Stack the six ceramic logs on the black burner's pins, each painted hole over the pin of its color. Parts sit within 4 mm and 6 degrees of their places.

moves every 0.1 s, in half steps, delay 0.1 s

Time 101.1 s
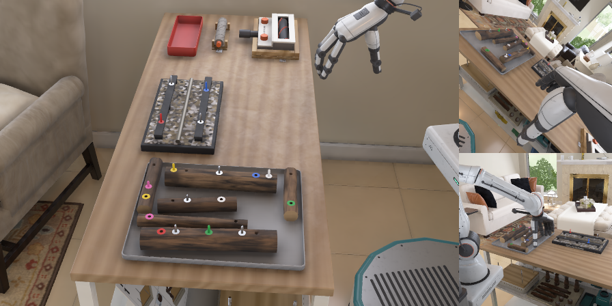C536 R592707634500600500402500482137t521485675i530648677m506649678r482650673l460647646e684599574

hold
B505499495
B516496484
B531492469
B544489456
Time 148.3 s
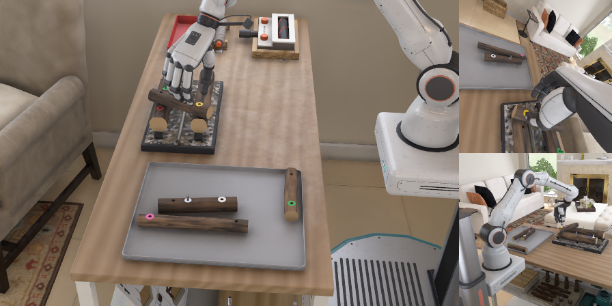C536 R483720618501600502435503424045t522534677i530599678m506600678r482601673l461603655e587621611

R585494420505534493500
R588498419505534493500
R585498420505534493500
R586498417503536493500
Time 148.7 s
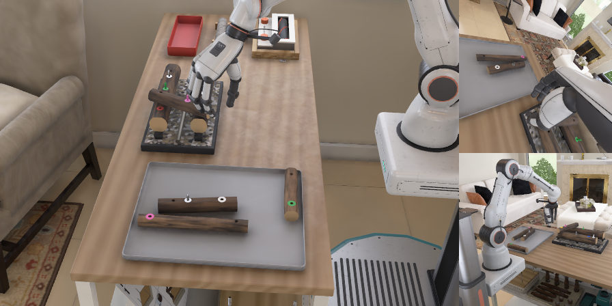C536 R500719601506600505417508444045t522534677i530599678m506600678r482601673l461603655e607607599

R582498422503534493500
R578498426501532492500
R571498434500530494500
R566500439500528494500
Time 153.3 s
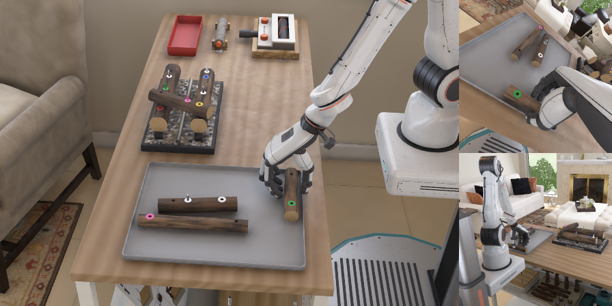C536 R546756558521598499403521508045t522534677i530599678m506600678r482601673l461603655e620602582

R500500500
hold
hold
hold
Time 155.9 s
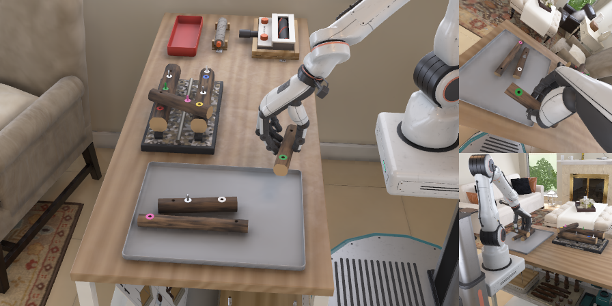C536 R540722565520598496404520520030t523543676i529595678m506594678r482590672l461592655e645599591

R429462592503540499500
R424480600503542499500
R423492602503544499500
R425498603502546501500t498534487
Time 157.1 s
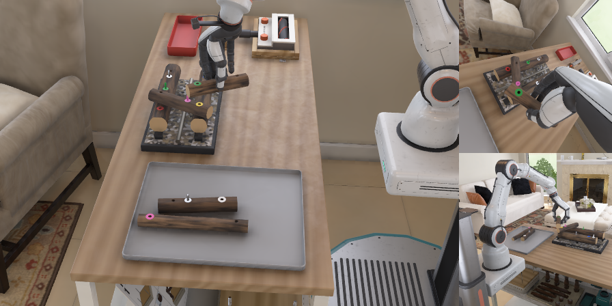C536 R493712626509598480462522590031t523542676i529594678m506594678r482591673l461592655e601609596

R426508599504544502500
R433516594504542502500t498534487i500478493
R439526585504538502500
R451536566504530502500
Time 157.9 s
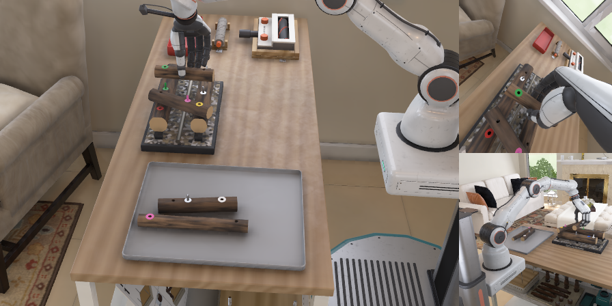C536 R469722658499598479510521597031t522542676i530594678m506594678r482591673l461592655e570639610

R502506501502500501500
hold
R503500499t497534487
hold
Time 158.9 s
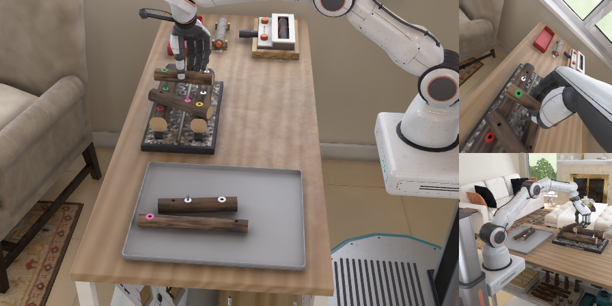C536 R468725659498598480510520597031t521542676i530594678m506594678r482591673l461592655e570640610

hold
R503496499
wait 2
R502500501498502499500
R501506503496504500500
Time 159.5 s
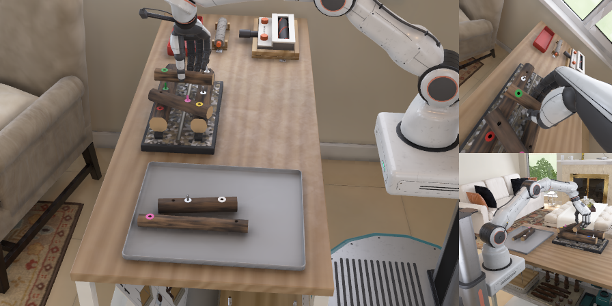C536 R469724659498598480510520597031t521542676i530594678m506594678r482591673l461592655e570640610

R503510503496504500500
R503510503496502500500
R502506501t499534488
R502506501
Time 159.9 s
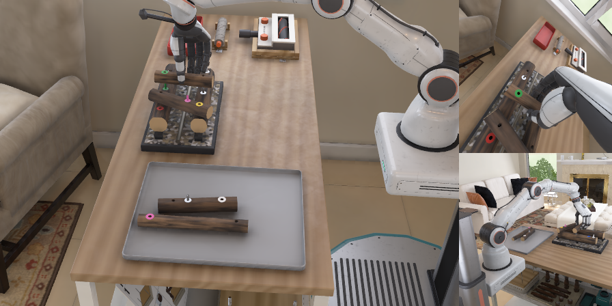C536 R468727659498597477512523596031t521542676i530594678m506594678r482591673l461592655e569642611

R503506499
R503508499
R503508499
R502508501
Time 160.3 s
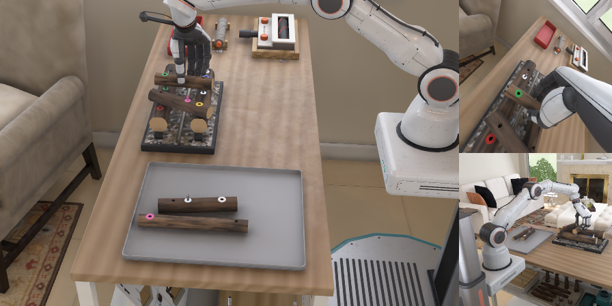C536 R468729659498597477512523596031t521542676i530594678m506594678r482591673l461592655e569642611

R502508501
R503508499
R504508500
R502508501
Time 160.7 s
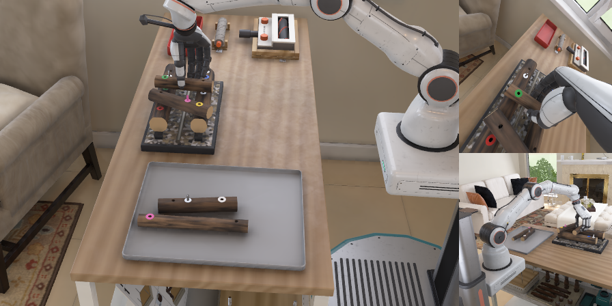C536 R468731659498597477512523596031t521542676i530593678m506594678r482591673l461592655e568643611

R502504501
R502502501
hold
hold
R503500499500500500500t499520494i500489497m500494498r500497499
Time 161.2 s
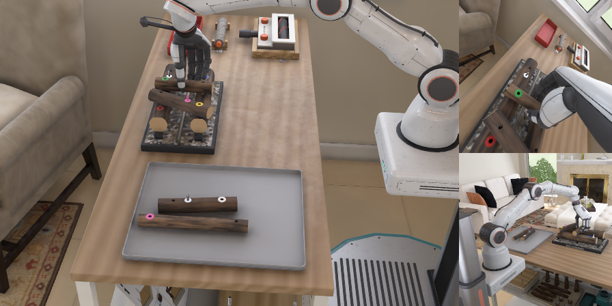C536 R468733659498597477512523596031t521542676i530593678m506593678r482591673l461592655e568643611

R503498499t500502500i500499500m500499500r500499500
Rt500499500i500501500m500501500r500501500l500501500
Rt500499500i500502500m500502500r500502500l500502500
Rt500499499i500502500m500503500r500503500l500503500
Ri500503500m500503500r500503500l500503500
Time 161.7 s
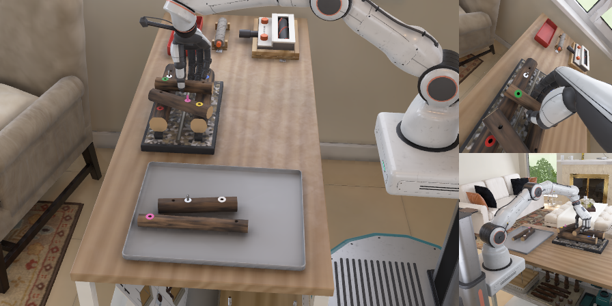C536 R469732659498597477513523596035t522539677i530595678m505595678r482592673l461593655e568643611

Rt500493500i500506500m500505500r500508500l500510500
Rt500494500i500504500m500503500
hold
R503486499t500499500
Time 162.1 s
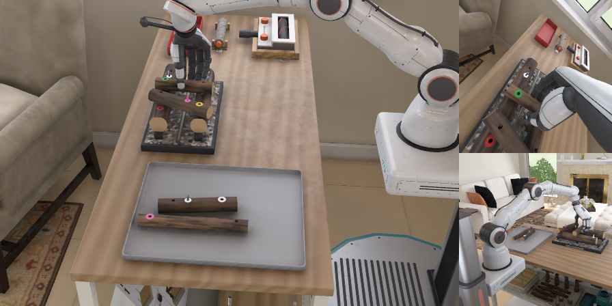C536 R469733659498597477512523596046t522533676i530601678m505600678r482600673l461602655e568643611

R502468496
R504448486502500501500
R506438470
R509438441504498500500
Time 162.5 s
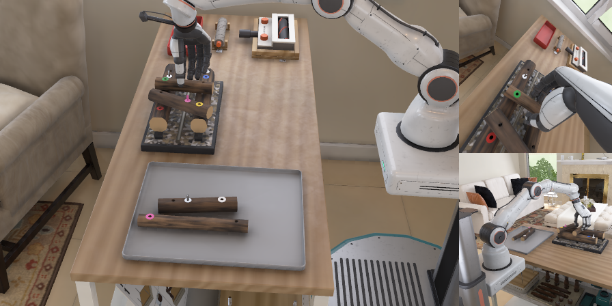C536 R469727658498597477512523597047t521532676i530601678m505600678r482601673l461603655e569641610

R513444412505496498500
R517458392505494498500
R517474386507494499500
R519490382507494499500
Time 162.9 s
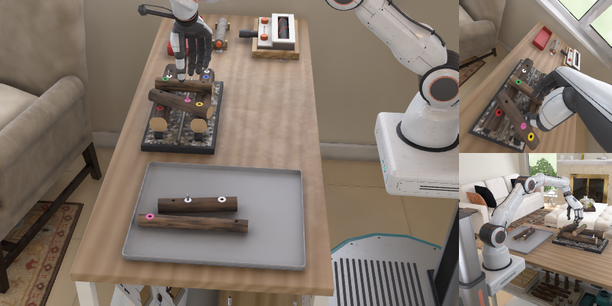C536 R471715641498598481510520598047t521532676i530601678m505600678r482601673l461603655e574631601

R518496378505494498500
R519498380505494498500
R519498382505494498500
R519498382507494499500
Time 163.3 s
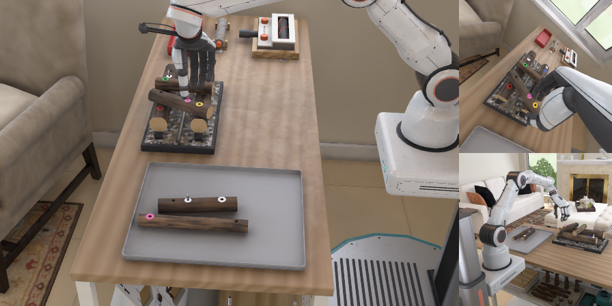C536 R474714615499599486506514599047t521532676i530601678m505600678r482601673l461603655e579625590

R519498382506494500500
R519498382504494500500
R518500384504494500500
R519504387505496498500
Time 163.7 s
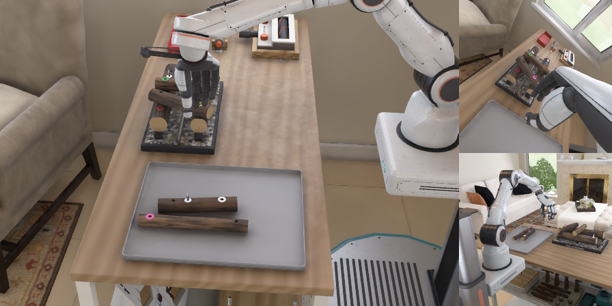C536 R477713589499600492502508600047t521532676i530601678m505600678r482601673l461603655e581623579

R518508384504496500500
R518522388504494500500
R518540395504494500500
R515562411504496500500
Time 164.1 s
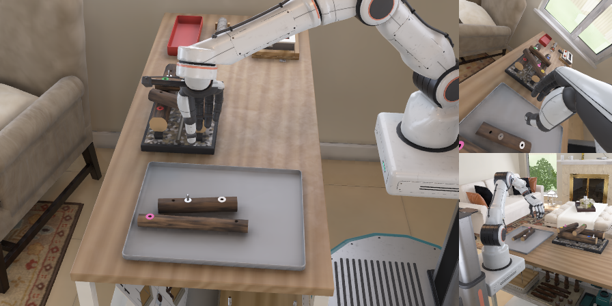C536 R481716564500600497498503600047t521532676i530601678m505600678r482601673l461603655e581627567

R514582426502496501500
R508592449500496500500
R506590470
R504578486
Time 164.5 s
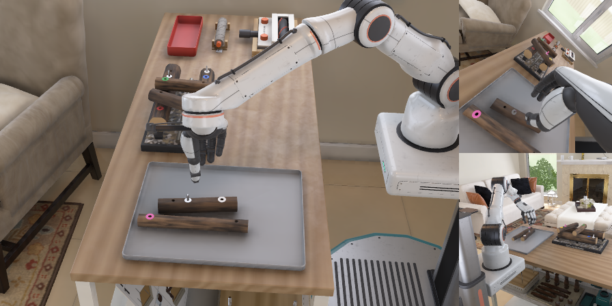C536 R483732548500600501495499600047t521532676i530601678m505600678r482601673l461603655e578636557

R503556497
R503534503
R503520503
R501510503
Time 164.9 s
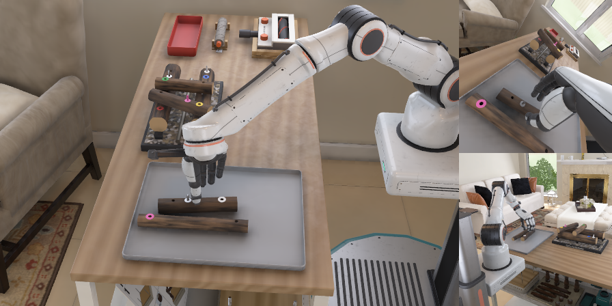C536 R483746545500600500495500600047t521532676i530601678m505600678r482601673l461603655e575641555

R501504503
hold
hold
hold
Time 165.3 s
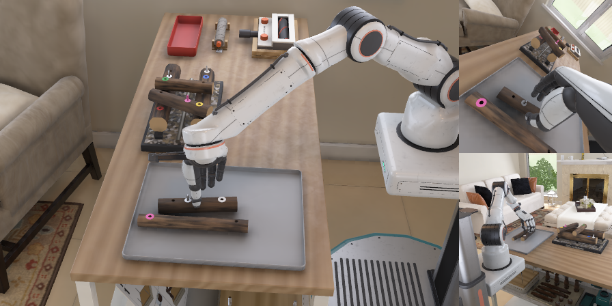C536 R483748546500600500495500600047t521532676i530601678m505600678r482601673l461603655e574642555

hold
hold
R501498503
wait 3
R503500503
R503506503502500501500
R501508503
R502510501
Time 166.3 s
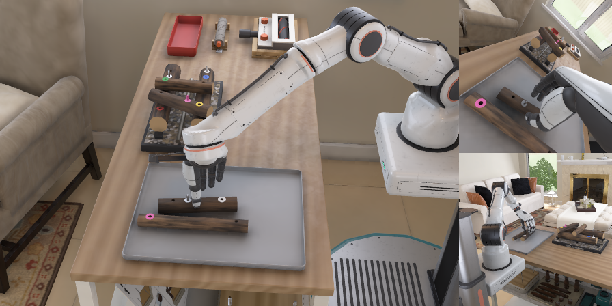C536 R483749546500600501495499600047t521532676i530601678m505600678r482601673l461603655e574642555

R501508503
R501508503
R502508501
R504508502
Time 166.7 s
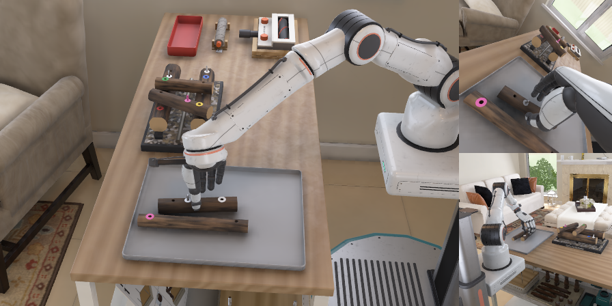C536 R483752546500600501495499600047t521532676i530601678m505600678r482601673l461603655e573643554

R504508502
R501508503
R501510503
R501508503
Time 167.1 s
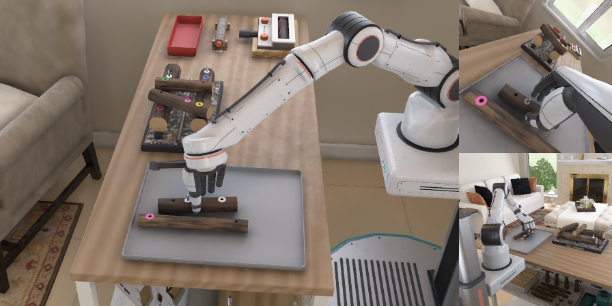C536 R483754546500600501495499600047t521532676i530601678m505600678r482601673l461603655e573644554

R502508501
R502508501
R502506501
R502502501
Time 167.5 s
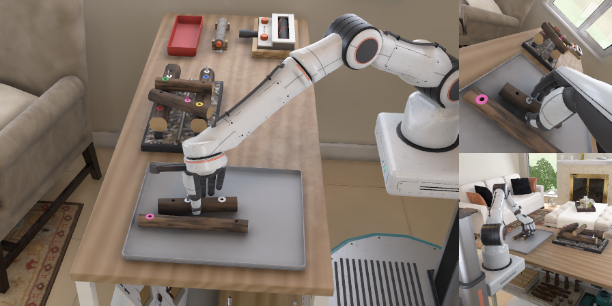C536 R483756546500600501495499600047t521532676i530601678m505600678r482601673l461603655e572646554

hold
R503498503
R503498503
hold
Rt500501501i500498500m500498500r500498500l500498500
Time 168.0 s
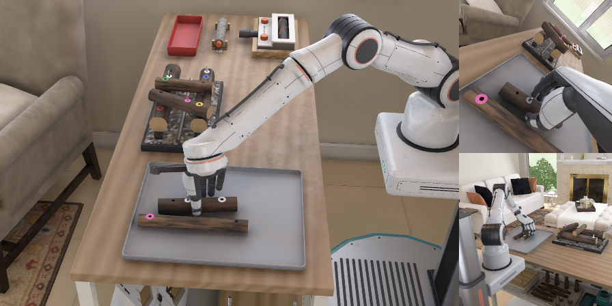C536 R483757546500600501495499600047t521532676i530601678m505600678r482601673l461603655e572646554

Rt500506501i500493500m500492500r500493500l500493500
Rt500511500i500488500m500489500r500488500l500489500
Rt500507498i500497499m500498499r500493500l500494500
Rt501518495i499494498m501498498
Rt503532490i499488496m501494497r500499499
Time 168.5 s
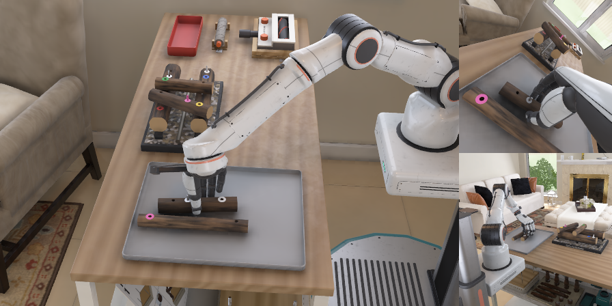C536 R483757546500600501495499600036t521536677i530593678m505593678r482592673l461594655e572646554

Rt503535488i499482494m501491496r501496499
Rt502535488i499479494m500488496r501494498
Rm500487496l500498500
Rm500488496
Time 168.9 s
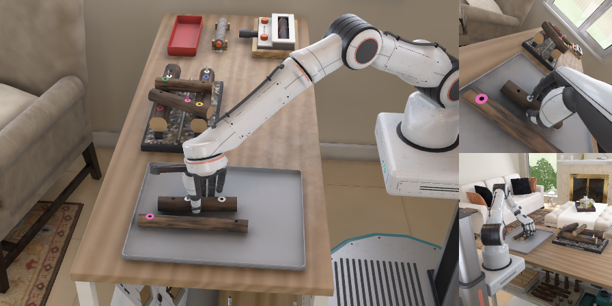C536 R483757546500600501495499600033t523541676i529595678m506594677r482592673l461595655e572646554

hold
hold
R502484501
R502468501
R501442503
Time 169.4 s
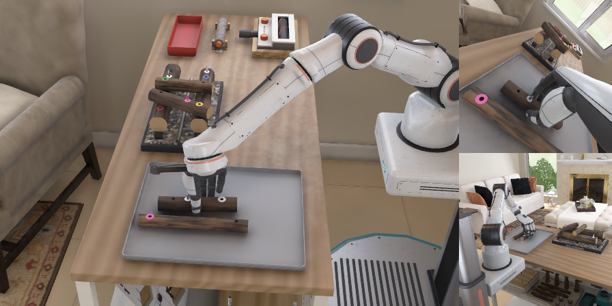C536 R483756546500600501495499600033t523540676i529594678m505593678r482591672l461593655e572645554

R501424507
R498404514
R499392523500498500500
R497386540
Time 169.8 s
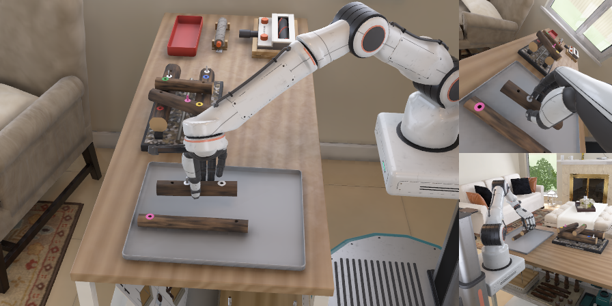C536 R483741547500600501495499600033t523540676i529594678m505593678r482591672l461593655e576638556

R497396555501498498500
R493410575501496498500
R491426594500494500500
R492450609500494500500
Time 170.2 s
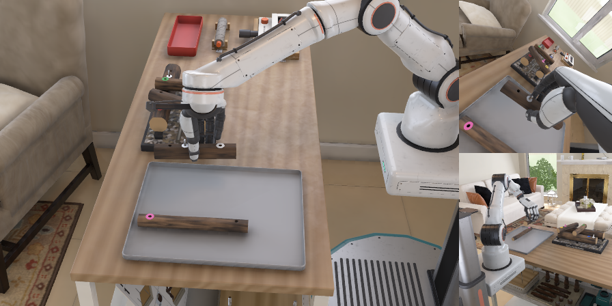C536 R482719559500600501492499600033t523540676i529594678m505593678r482591672l461593655e582628564

R490470617500494500500t500535488
R490488619502492501500
R490496619502492501500
R491498622502494501500
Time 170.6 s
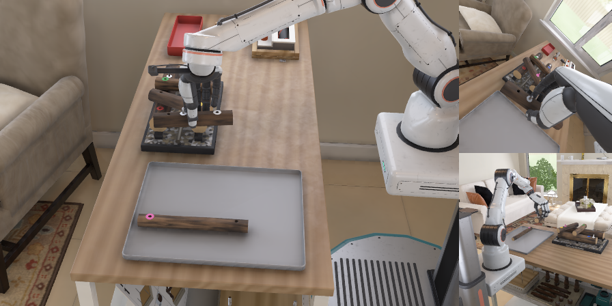C536 R479712583500600500487500599033t522540676i529594678m505593678r482591672l461593655e585621575

R490496624502494501500
R489496621502494501500
R490496619501494503500
R489498621503494503500
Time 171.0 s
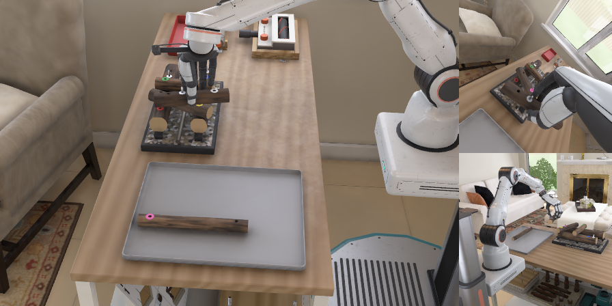C536 R477712609501600500482500598033t522540676i529594678m505593678r482591672l461593655e587618585

R490498619504492502500
R488498618502492501500
R488496618501494503500
R490498619501494503500
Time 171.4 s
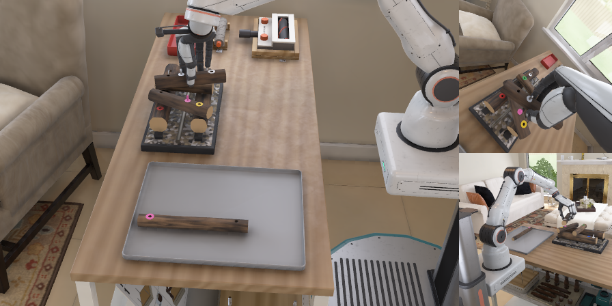C536 R475712635501600501476500597033t522540676i529594678m505593678r482591672l461593655e586619594

R490498619503494503500
R489502621503494503500
R488508618501494503500t499534488i500480494r500496499
R489520610502494501500
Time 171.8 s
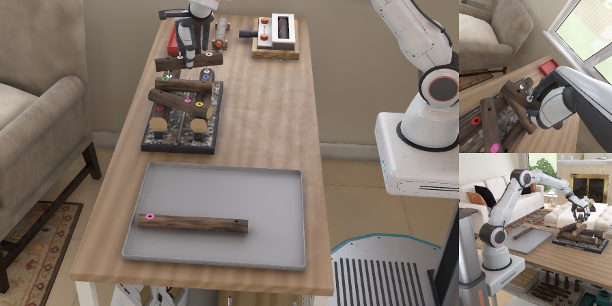C536 R472712661500600501471499596033t522540676i529594678m505593678r482591672l461593655e583622605

R491530596504494502500
R493536569503496503500
R496540542
R497532518
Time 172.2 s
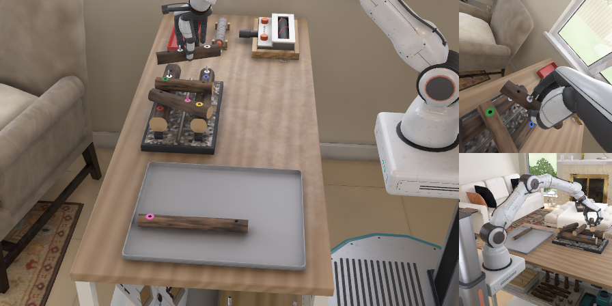C536 R471718682500600501467499594033t522540676i530594678m505594678r482591672l461593655e579630614

R498520504
R501508498502498501500
R502504496
hold
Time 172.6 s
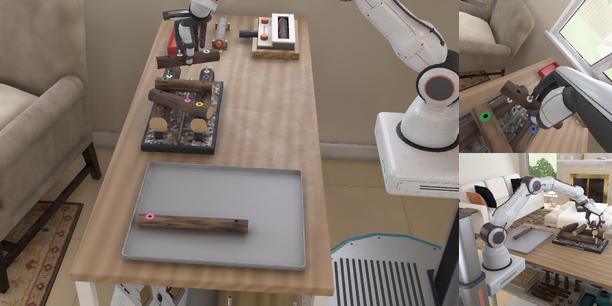C536 R470724685500600502466498594033t522540676i530594678m505593678r482591672l461593655e578632616

R501498498
hold
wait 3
R502496496
hold
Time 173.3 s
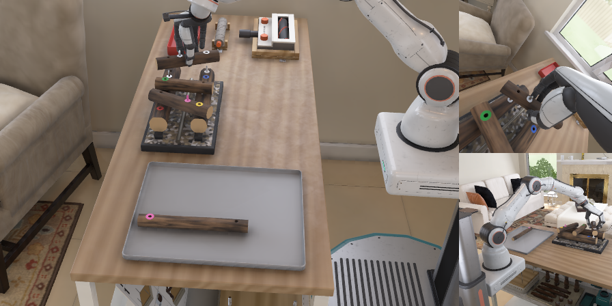C536 R470724685500600502466498594033t522540676i530594678m505594678r482591672l461593655e578632616

hold
hold
R503498499500502500500
R503502497499504502500
R503506497499504502500
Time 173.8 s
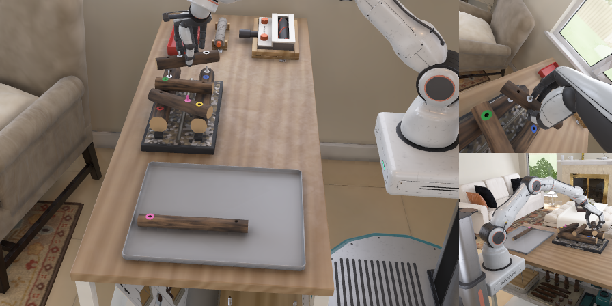C536 R470724685500600502467498594033t522540676i530594678m505593678r482591672l461593655e578632616

R504508500
R503508499500502500500
R503508499
R503506499
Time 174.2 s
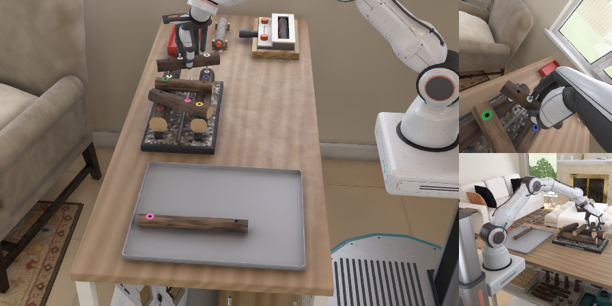C536 R470727685499600501469498595033t522540676i530594678m505593678r482591672l461593655e577632616

R503506499
R503508499t498534488r500495498
R503508499
R503508499
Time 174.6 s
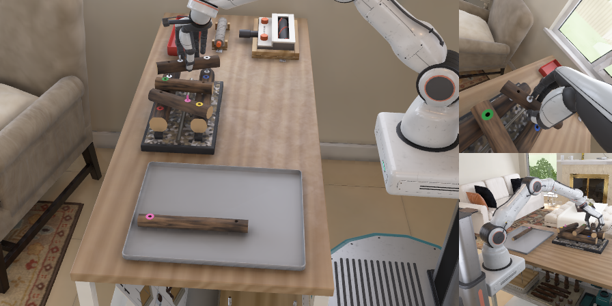C536 R470729685499600501469498595033t522540676i530594678m505594678r482591672l461593655e577633616

R503508499
R503508499
R503508499
R503506499
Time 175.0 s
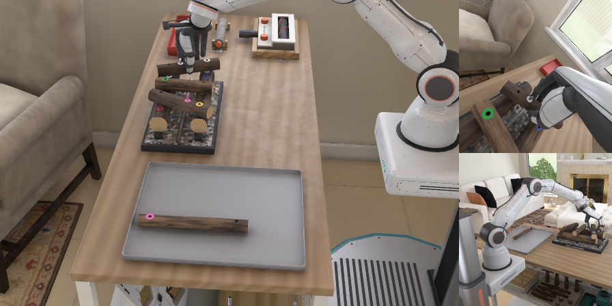C536 R470731685499600501469498595033t521540676i530594678m505594678r482592672l461593655e576634616

R501504498
R501500498
hold
hold
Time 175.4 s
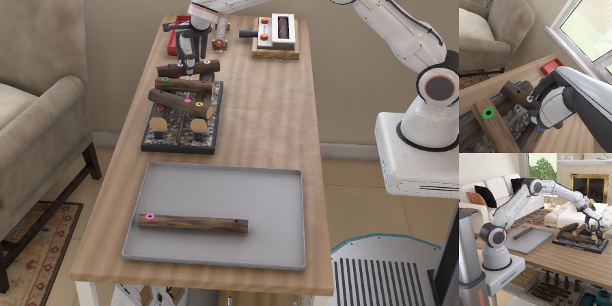C536 R470733685499600502469498595033t521540676i530594678m505594678r482592672l461593655e576634616

Rt499521494i500488497m501493498r501497499
Rt500504500i500498500m500499500r500499500
Rt500499500i500501500m500501500r500501500l500501500
R503498499t500499500i500502500m500502500r500502500l500502500
Rt499499500i500502500m500502500r500503500l500503500
Rt499498500i500502500m500502500r500503500l500503500
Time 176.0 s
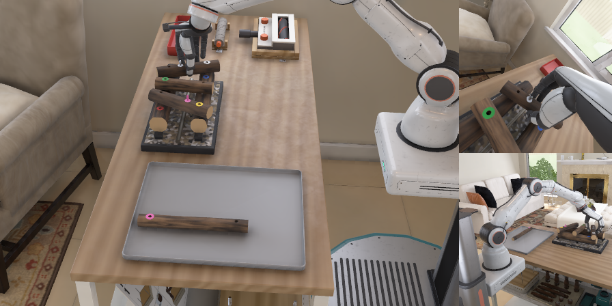C536 R470732684499600502469498595037t522537677i530596678m505596678r482593672l461594655e576634616

Rt499495500i500504500m500504500r500506500l500508500
Rm500503500
Rt500498500i500501500
R503486499l500502500
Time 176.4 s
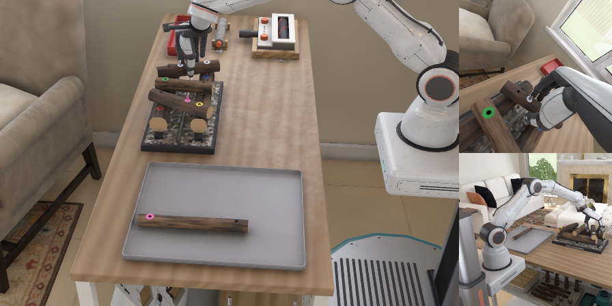C536 R470733684499600501469498595046t521533677i530600678m505599678r482599672l461602655e576634616

R501470498
R501450492
R503438477500502500500
R505434450500504500500
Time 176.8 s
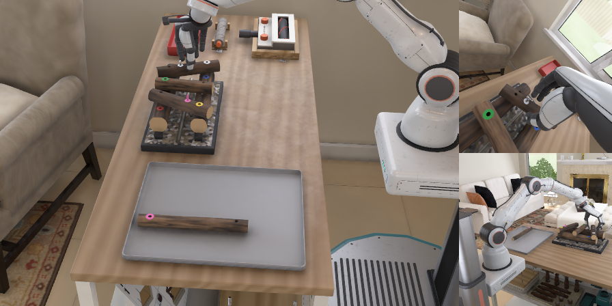C536 R470725683499600502469498595045t521533677i530599678m505599678r482600672l461603655e577632615

R508444417498506499500
R509460394498506499500
R511476384501508498500
R512488377499508497500
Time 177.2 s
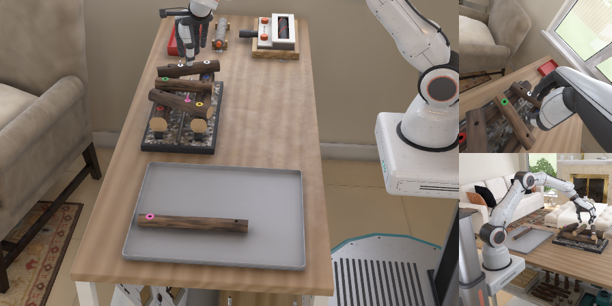C536 R471715665498600501474498596045t521533677i530599678m505599678r482600672l461603655e582625607

R510494376499508497500
R511498379499508497500
R512500377498508499500
R512502377496508498500
